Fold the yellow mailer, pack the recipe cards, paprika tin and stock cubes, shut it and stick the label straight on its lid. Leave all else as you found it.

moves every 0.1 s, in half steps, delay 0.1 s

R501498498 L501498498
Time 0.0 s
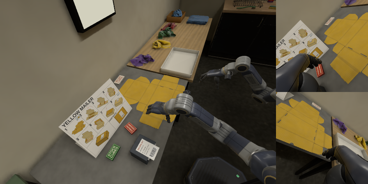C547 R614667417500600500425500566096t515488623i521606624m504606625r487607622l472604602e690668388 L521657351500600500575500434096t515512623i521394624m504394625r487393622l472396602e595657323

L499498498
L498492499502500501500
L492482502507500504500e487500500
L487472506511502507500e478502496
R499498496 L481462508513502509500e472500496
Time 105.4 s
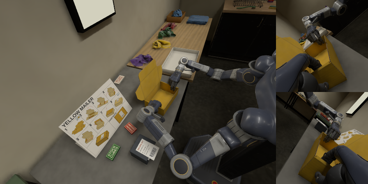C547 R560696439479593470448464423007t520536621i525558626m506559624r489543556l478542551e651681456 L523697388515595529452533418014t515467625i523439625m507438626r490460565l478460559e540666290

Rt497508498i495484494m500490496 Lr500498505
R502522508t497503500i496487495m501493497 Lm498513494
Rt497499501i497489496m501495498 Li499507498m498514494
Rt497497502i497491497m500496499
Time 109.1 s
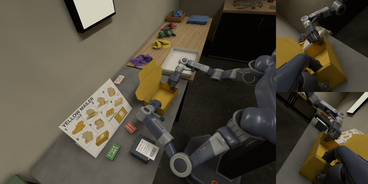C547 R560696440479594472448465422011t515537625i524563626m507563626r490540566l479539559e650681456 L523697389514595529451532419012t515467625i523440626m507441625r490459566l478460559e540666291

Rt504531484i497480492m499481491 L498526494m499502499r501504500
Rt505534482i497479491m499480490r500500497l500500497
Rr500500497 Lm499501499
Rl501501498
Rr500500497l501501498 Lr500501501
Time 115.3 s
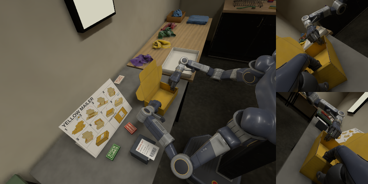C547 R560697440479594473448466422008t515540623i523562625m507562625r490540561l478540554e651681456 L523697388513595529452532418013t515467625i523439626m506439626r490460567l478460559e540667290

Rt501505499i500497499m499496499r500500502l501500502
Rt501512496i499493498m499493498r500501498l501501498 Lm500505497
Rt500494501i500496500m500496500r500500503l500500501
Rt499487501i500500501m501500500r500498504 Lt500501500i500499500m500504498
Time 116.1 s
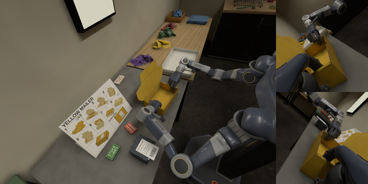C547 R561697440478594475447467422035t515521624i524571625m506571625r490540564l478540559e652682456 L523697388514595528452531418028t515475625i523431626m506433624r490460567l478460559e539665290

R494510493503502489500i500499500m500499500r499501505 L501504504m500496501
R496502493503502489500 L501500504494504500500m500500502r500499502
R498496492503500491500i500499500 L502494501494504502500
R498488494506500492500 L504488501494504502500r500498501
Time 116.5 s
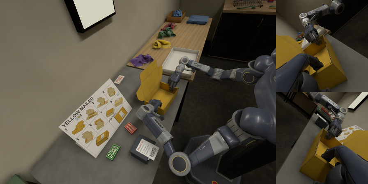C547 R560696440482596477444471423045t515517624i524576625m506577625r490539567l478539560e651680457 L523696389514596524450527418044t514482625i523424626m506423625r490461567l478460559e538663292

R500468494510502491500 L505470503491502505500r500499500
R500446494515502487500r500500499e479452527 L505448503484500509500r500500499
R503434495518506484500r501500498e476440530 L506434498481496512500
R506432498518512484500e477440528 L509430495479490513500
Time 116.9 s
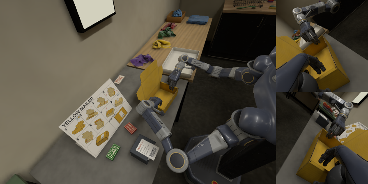C547 R559690439488598484441480421045t515517624i524576625m506576625r489540569l478539560e648675460 L523690389510598516448519417044t514482625i523424626m506424625r490460567l478460559e535657293

R513434502516524485500r500500498 L510432484478476511500e490424486
R520438504517536487500 L511438474482464510500e500428471
R518458503510528493500r500500499 L510460478489472505500
R509484502503512497500 L506486492496488501500
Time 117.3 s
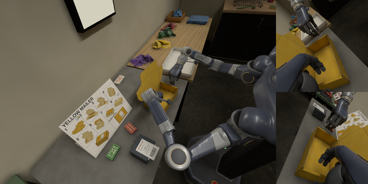C547 R563674440499600500425499434045t515517624i524576625m506576625r490540567l478539560e647662467 L524674385500600501464501407044t514482625i523424626m506424625r490460567l478460559e533639289

R502500501 L500500500
hold
L502500499500500500500
hold
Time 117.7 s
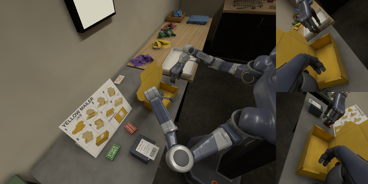C547 R563674441500600500424500436045t515517624i524576625m506576625r490540566l478539560e647662467 L524674385500600500467500406044t515482625i523424626m506424625r490460567l478460559e533639289

R516496504500506500500 L505496488500494500500
R550486514500524500500 L511486461500476500500
R580476522500542500500 L519476440501462502500
R592472522500548500500 L524472432501456502500e543474420
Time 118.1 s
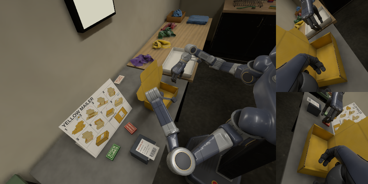C547 R568673442500600500419500442045t515517624i524576625m506576625r490540566l478539560e651663468 L525673381500600500475500403044t515482625i523424626m506424625r490460567l478460559e535638284

R592474522500546500500 L524472432500456500500e548472423
R589474525500546500500 L520474434499456498500e552470430
R589476525499546498500 L518476434499456498500
R589474525499548498500e575494492 L518476434500456500500
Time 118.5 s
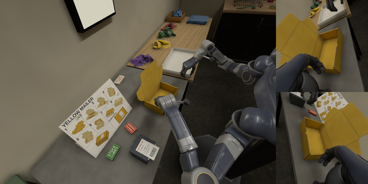C547 R588667447499600500403499475045t515517624i524576625m506576625r490540566l478539560e669666468 L530667366500600500508500400044t515482625i523424626m506424625r490460567l478460559e546632266

R577478519499540498500 L517478445500464500500
R542488508499520498500 L512488469500480500500
hold
hold
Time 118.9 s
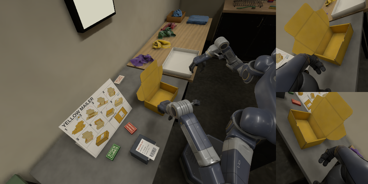C547 R603662451500600500400500502045t515517624i524576625m506576625r490540566l478539560e682665466 L533662355499600500533501406044t515482625i523424626m506424625r490460567l478460559e557628256

R498500501
hold
hold
L505498496
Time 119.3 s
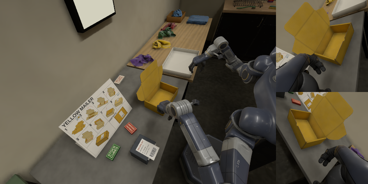C547 R602662451501600500400501502045t515517624i524576625m506576625r490540566l478539560e682665466 L533662355500600500533500406044t515482625i523424626m506424625r490460567l478460559e557627256

R502498499 L505496494
hold
hold
hold
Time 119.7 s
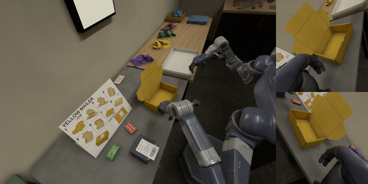C547 R602662451501600500400501501045t515517624i524576625m506576625r490540566l478539560e682664466 L533662355500600500533500406044t515482625i523424626m506424625r490460567l478460559e557628255

R502496499 L502496499
R502488499e500488500 L502488499e499486502
R502476499e500476500 L502476499e498474501
R502466499e500466500 L501464498e498466501
R502456499e499458502 L503456497e497460503
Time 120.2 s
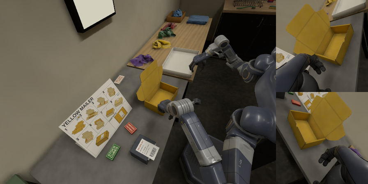C547 R602659452501600500400501501045t515517624i524576625m506576625r490540566l478539560e682662466 L533659355500600500533500406044t515482625i523424626m506424625r490460567l478460559e557625256

R502448499e497452503 L502450499e497456503
R502452499e496454501 L502452499e497454503
R502454499e498456501 L502454499e499454502
R501456498e500458500 L502456499e499456502
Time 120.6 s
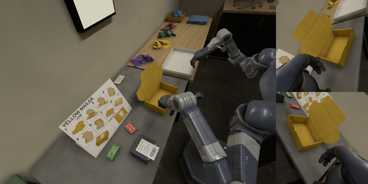C547 R602648452501600500400501501045t515517624i524576625m506576625r490540566l478539560e681649467 L533648355500600500533500406044t515482625i523424626m506424625r490460567l478460559e557613256

R501454498e498456501 L502454499e497456503
R502456499e500456500 L501454498e499456502
R502456499e500458500 L501456498e498456501
R502458499e500458500 L502458499e498456501
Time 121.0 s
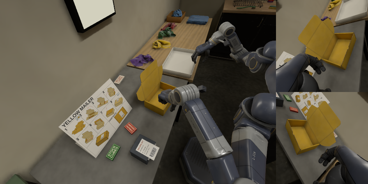C547 R602639452501600500400501501045t515517624i524576625m506576625r490540566l478539560e681642467 L533639355500600500533500406044t515482625i523424626m506424625r490460567l478460559e557605256

R502458499e500458500 L502458499e499458502
R502460499e500460500 L502460499e499460502
R502460499e500462500 L502460499e498462501
R502460499e500462500 L501460498e498460501
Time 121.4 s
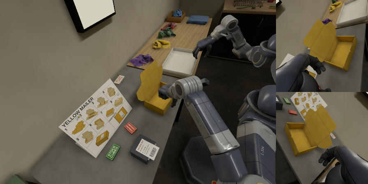C547 R602629452501600500400501501045t515517624i524576625m506576625r490540566l478539560e681630467 L533629355500600500533500406044t515482625i523424626m506424625r490460567l478460559e557594256

R502458499e500460500 L501458498e498460501
R501456498e500458500 L502456499e499458502
R501460498e501460498 L504460499e498458501
R502470499e505468494 L504470499e500460500
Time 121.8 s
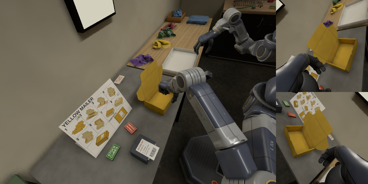C547 R602621452500600500400500501045t515517624i524576625m506576625r490540566l478539560e681623467 L533621355500600500533500406044t515482625i523424626m506424625r490460567l478460559e557587256

R504482499e503482495 L502482499e498474501
L502492499
hold
R500496500
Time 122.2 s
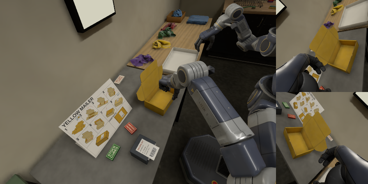C547 R602617452501600500400501501045t515517624i524576625m506576625r490540566l478539560e682619466 L533617355500600500533500406044t515482625i523424626m506424625r490460567l478460559e557582255

hold
hold
B501500501
B506500505
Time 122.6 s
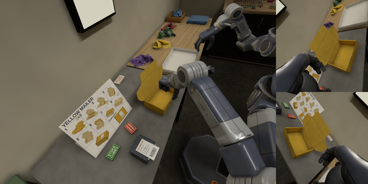C547 R602617452501600500400501501045t515517624i524576625m506576625r490540566l478539560e682619466 L533617355500600500533500406044t515482625i523424626m506424625r490460567l478460559e557582255

B514499513
B523498521
R495502504500500500500 B532498529
B540498536
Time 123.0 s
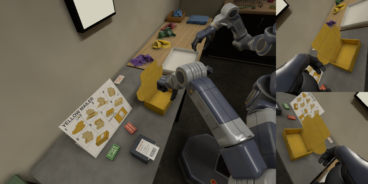C547 R592616453500600500400500497045t515517624i524576625m506576625r490540566l478539560e667619474 L528616353499600500538500407044t515482625i523424626m506424625r490460567l478460559e555582256

B547498542
L498500499 B551498546
B554498549
B555498550
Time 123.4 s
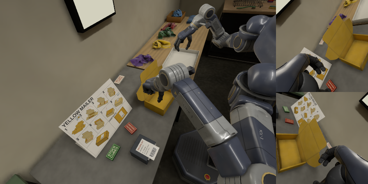C547 R561617458500600500401500484045t515517624i524576625m506576625r490540566l478539560e631619488 L510616350500600500549500413044t515482625i523424626m506424625r490460567l478460559e551582257

B555498550
B552498548
B549498544
B544498540
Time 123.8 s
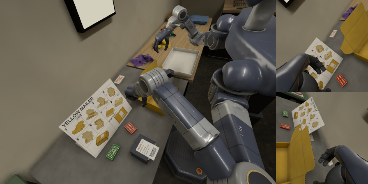C547 R530617458500600500404500471045t515517624i524576625m506576625r490540566l478539560e601619496 L494617344500600500561500420044t515482625i523424626m506424625r490460567l478460559e548582257

B538499534
B529499527
B521499519
B511499511
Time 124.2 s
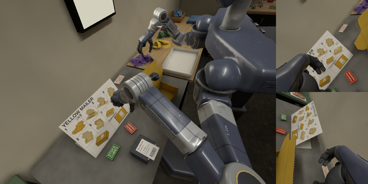C547 R505617454501600500408500461045t515517624i524576625m506576625r490540566l478539560e572619500 L481617338500600500569500427044t515482625i523424626m506424625r490460567l478460559e545582256

hold
hold
hold
hold
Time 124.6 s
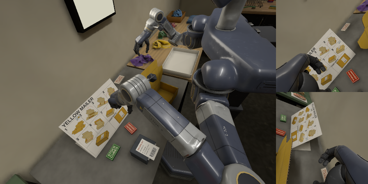C547 R502616453500600500409500459045t515517624i524576625m506576625r490540566l478539560e567619500 L480616336500600500570500429044t515482625i523424626m506424625r490460567l478460559e544582256

R496502499
hold
hold
hold
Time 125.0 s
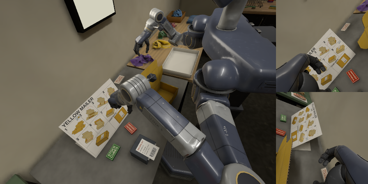C547 R501617453500600500409500459045t515517624i524576625m506576625r490540566l478539560e567619500 L479617336500600500570500429044t515482625i523424626m506424625r490460567l478460559e544582256

hold
Re516476512
R500500500e537450524
Re546436528
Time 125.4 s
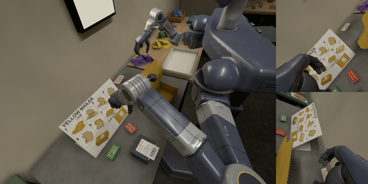C547 R501616453500600500409500459045t515517624i524576625m506576625r490540566l478539560e569617501 L480616336500600500570500429044t515482625i523424626m506424625r490460567l478460559e544582256

Re545432524
Re546428520
Re544424514
Re538424507
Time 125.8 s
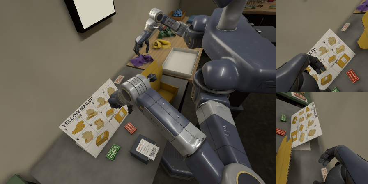C547 R501617453500600500409501459045t515517624i524576625m506576625r490540566l478539560e578602506 L480616336500600500570500429044t515482625i523424626m506424625r490460567l478460559e544582256

Re530432503
hold
hold
hold
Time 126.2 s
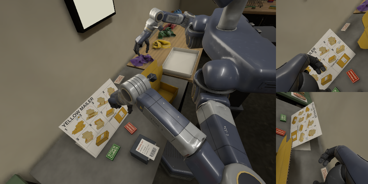C547 R501616453500600500409500459045t515517624i524576625m506576625r490540566l478539560e585589507 L480616336500600500570500429044t515482625i523424626m506424625r490460567l478460559e544582256

hold
R475532516500510500500t500493500i500507500m500508500e490504501
R447564531500522500500t500485500i500516500m500516500e477514501 Le498500501
R434574537500526500500t500483500i500517500m500518500e469524501
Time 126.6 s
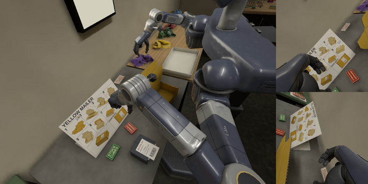C547 R497622456501600500407501464052t515513624i524580625m506580625r490540566l478539560e583590508 L480616336500600500570500429044t515482625i523424626m506424625r490460567l478460559e544582256

R431574535501526502500e462528499
R433576535501526502500m500505500e464528498
R436574536501526502500
R436574536501526502500i500501500
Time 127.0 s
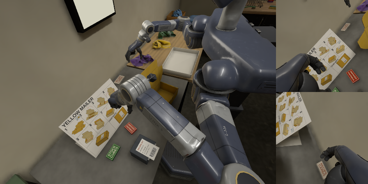C547 R484636462501600499402501480081t515499624i524594625m506595625r490540566l478539560e577595507 L479616336500600500570500429044t515482625i523424626m506424625r490460567l478460559e544582256

R434576537501526502500
R434574537501526502500e448532486
R434574537502526501500
R434574537502526501500
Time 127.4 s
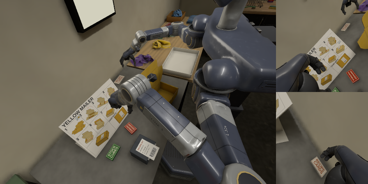C547 R469653470501600499400501499082t515499624i524595625m506596625r490540566l478539560e567602505 L480616336500600500570500429044t515482625i523424626m506424625r490460567l478460559e544582256

R433574535501526502500
R433574535501526502500e443536469
R434574537501526502500e440530466
R434576537501526502500e438530460 L502500499
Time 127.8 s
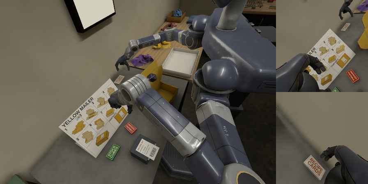C547 R455669478501600499402501518082t515499624i524595625m506596625r490540566l478539560e555610500 L480616336500600500570500429044t515482625i523424626m506424625r490460567l478460559e544582256

R438574535502526501500e436534453
R450572528502522501500e446528453
R464566519501516504500
R483540512
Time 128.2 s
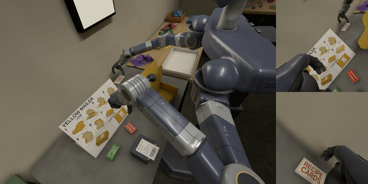C547 R441686486501600499407501536082t515499624i524595625m506596625r490540566l478539560e542616491 L479616336500600500570500429044t515482625i523424626m506424625r490460567l478460559e544582256

R497512503
hold
hold
hold
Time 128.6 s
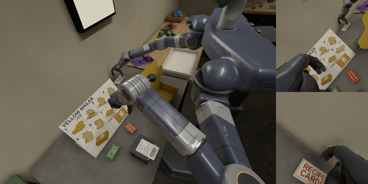C547 R439691487500600500408500539082t515499624i524595625m506596625r490540566l478539560e539619488 L480616336500600500570500429044t515482625i523424626m506424625r490460567l478460559e544582256

hold
R499500498
R498500499
hold
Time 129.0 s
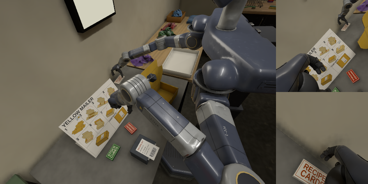C547 R438691487500600500408500539082t515499624i524595625m506596625r490540566l478539560e539619487 L479616336500600500570500429044t515482625i523424626m506424625r490460567l478460559e544582256

hold
hold
R502522499
R502544499
R502546499
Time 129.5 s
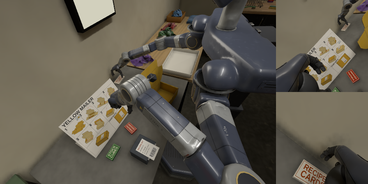C547 R438693487500600500408500539082t515499624i524595625m506596625r490540566l478539560e538620486 L480616336500600500570500429044t515482625i523424626m506424625r490460567l478460559e544582256

R500538500
R500534500
R502530499
R504516501
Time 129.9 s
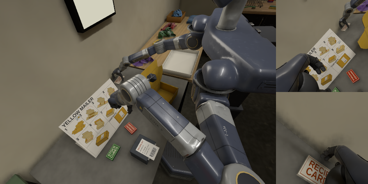C547 R438703487500600500408500539082t515499624i524595625m506596625r490540566l478539560e536624482 L479616336500600500570500429044t515482625i523424626m506424625r490460567l478460559e544582256

R502504499
hold
hold
R504498499
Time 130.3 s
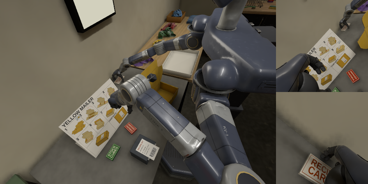C547 R438705487500600500408500539082t515499624i524595625m506596625r490540566l478539560e536625481 L480616336500600500570500429044t515482625i523424626m506424625r490460567l478460559e544582256

hold
Rt500510500i500491500m500491500
Rt500514500i500488500m500488500
Rt500513500i500488500m500488500
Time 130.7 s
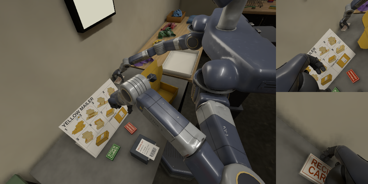C547 R438705487500600500408500539067t515506624i524588625m506588625r490540566l478539560e536625481 L480616336500600500570500429044t515482625i523424626m506424625r490460567l478460559e544582256

Rt500501500i500499500m500497500
Rt501510500i500495500m500495500r500500499l501500499
Rt502525496i499488499m500488498r500500497l501500498
Rt503539490i498480497m499481495l501500497
